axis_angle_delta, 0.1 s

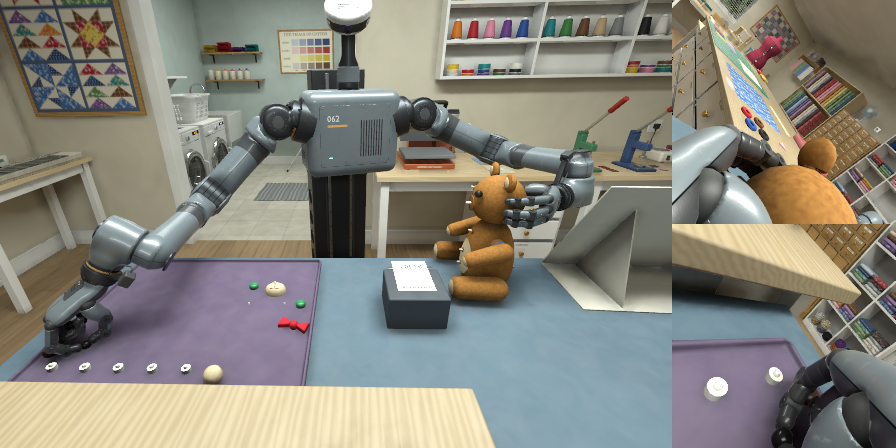R 493 -651 4, 1 -1 -100, 35 -94 1, 2, tips 16 32 107, 25 57 109, 6 44 66, -13 41 58. L 502 228 215, -38 -92 -1, -92 38 2, 96, tips 16 20 119, 28 -93 126, 6 -98 126, -17 -92 122. Base. Camera 1067 -293 469, -88 22 -42, 24 97 -2

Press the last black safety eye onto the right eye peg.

right position: 0.0 0.0 -0.1; rotation: 0.68 0.73 0.03 0.1; gripper: 0.0; thumb: 0.2 0.9 -0.3; index: -0.1 -1.0 -0.5; middle: 0.0 0.0 -0.2; ring: 0.0 0.0 -0.1
left position: 0.0 0.0 0.0; gripper: 8.4; thumb: 0.1 -3.5 0.7; index: 0.0 2.9 -0.1; middle: -0.1 1.5 0.0; ring: -0.3 0.4 0.0
base: 0.0 0.0 0.0
